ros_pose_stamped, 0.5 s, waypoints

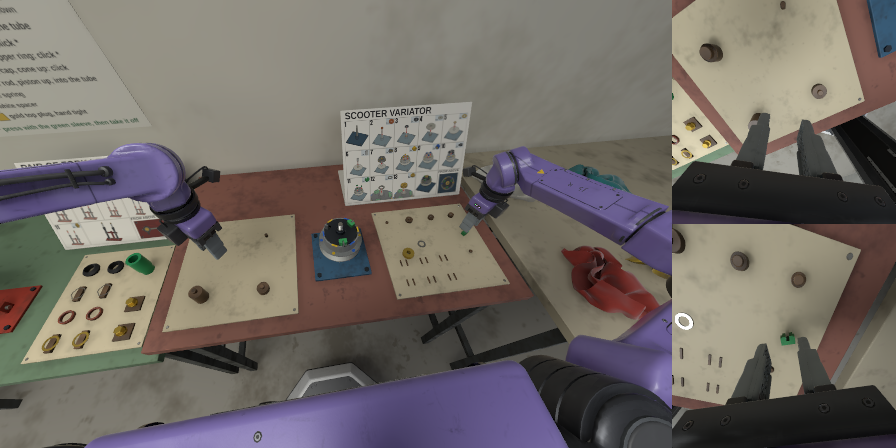R 479 -470 57, 0 0 -100, 43 -90 0, 33. L 425 215 176, 0 0 -100, -62 -78 0, 34. Base. Head -9 53. Camera 124 -12 605, 60 -9 -79, -15 -99 0
right_pose: {position: {x: 0.4791, y: -0.4697, z: 0.0570}, orientation: {x: -0.975, y: -0.222, z: 0.001, w: 0.002}}
right_gripper: {position: 0.0335}
left_pose: {position: {x: 0.4248, y: 0.2152, z: 0.1763}, orientation: {x: 0.944, y: -0.330, z: 0.001, w: 0.001}}
left_gripper: {position: 0.0344}
base: {forward: 0.0000, left: 0.0000, turn_left: 0.000}
head: {pan: -0.150, tilt: 0.919}

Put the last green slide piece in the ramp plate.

right_pose: {position: {x: 0.4784, y: -0.4750, z: 0.0473}, orientation: {x: -0.977, y: -0.212, z: 0.003, w: -0.001}}
left_pose: {position: {x: 0.4248, y: 0.2156, z: 0.1764}, orientation: {x: 0.944, y: -0.330, z: 0.001, w: 0.000}}
